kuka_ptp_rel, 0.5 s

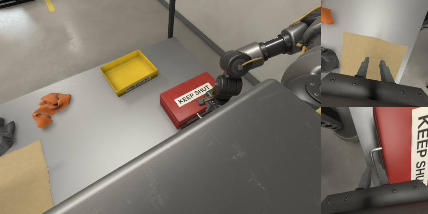R joints 77 73 -120 135 -60 -32 55, 257 -407 112, 1 0 -100, 100 -1 1, 20. L joints 98 66 -122 104 -60 4 36, 439 456 174, 1 -14 -99, -100 0 -1, 31. Torso joints 863. Base. Head -31 61. Camera 106 -34 741, 41 -25 -87, -52 -86 0

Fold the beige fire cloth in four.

R: PTP_REL {A1 2.47, A2 0.33, A3 0.99, A4 2.72, A5 -3.80, A6 1.50, A7 3.62}
